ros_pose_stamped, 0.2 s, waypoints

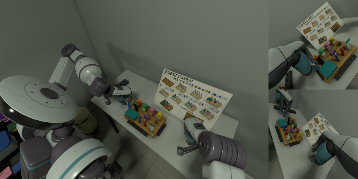R 494 -456 1031, 0 -1 -100, 83 56 0, 4, tips 21 41 153, 24 76 155, 9 54 93. L 508 -40 965, 3 -1 -100, -94 33 -3, 1, tips 21 -41 153, 24 -69 155, 9 -55 80. Camera 221 -454 1634, 45 50 -74, 63 -76 -13
right_pose: {position: {x: 0.4943, y: -0.4564, z: 1.0311}, orientation: {x: 0.471, y: 0.882, z: -0.002, w: 0.003}}
right_gripper: {position: 0.0042}
right_thumb: {thumb_x: 0.0210, thumb_y: 0.0405, thumb_z: 0.1527}
right_index: {index_x: 0.0236, index_y: 0.0761, index_z: 0.1548}
right_middle: {middle_x: 0.0089, middle_y: 0.0542, middle_z: 0.0926}
left_pose: {position: {x: 0.5083, y: -0.0396, z: 0.9651}, orientation: {x: -0.579, y: 0.815, z: -0.013, w: 0.008}}
left_gripper: {position: 0.0005}
left_thumb: {thumb_x: 0.0207, thumb_y: -0.0414, thumb_z: 0.1528}
left_index: {index_x: 0.0244, index_y: -0.0694, index_z: 0.1551}
left_middle: {middle_x: 0.0087, middle_y: -0.0551, middle_z: 0.0797}

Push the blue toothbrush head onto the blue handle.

right_pose: {position: {x: 0.4940, y: -0.4568, z: 1.0310}, orientation: {x: 0.471, y: 0.882, z: 0.001, w: 0.003}}
right_gripper: {position: 0.0041}
right_thumb: {thumb_x: 0.0209, thumb_y: 0.0403, thumb_z: 0.1528}
right_index: {index_x: 0.0235, index_y: 0.0761, index_z: 0.1548}
right_middle: {middle_x: 0.0089, middle_y: 0.0542, middle_z: 0.0924}
left_pose: {position: {x: 0.4954, y: -0.0892, z: 0.9741}, orientation: {x: -0.657, y: 0.753, z: -0.014, w: 0.015}}
left_gripper: {position: 0.0000}
left_thumb: {thumb_x: 0.0225, thumb_y: -0.0548, thumb_z: 0.1489}
left_index: {index_x: 0.0264, index_y: -0.0564, index_z: 0.1507}
left_middle: {middle_x: 0.0087, middle_y: -0.0551, middle_z: 0.0795}
